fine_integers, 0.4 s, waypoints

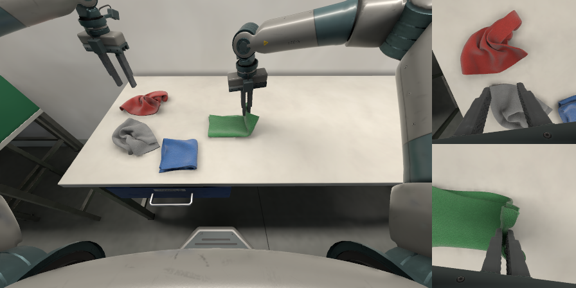R 613 -128 888, 0 -16 -99, 0 -99 16, 8. L 679 362 981, 1 0 -100, -17 -99 0, 51. Base. Head 0 52. Camera 131 1 1288, 61 0 -79, 0 -100 0
61325,-12850,88834,29842,33,-74,815,67892,36167,98083,31255,-2712,121,5070,0,0,0,-5,9074

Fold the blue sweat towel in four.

61435,-6694,89572,27843,-25,60,504,67889,36186,98055,31253,-2712,121,5070,0,2,0,-14,9067
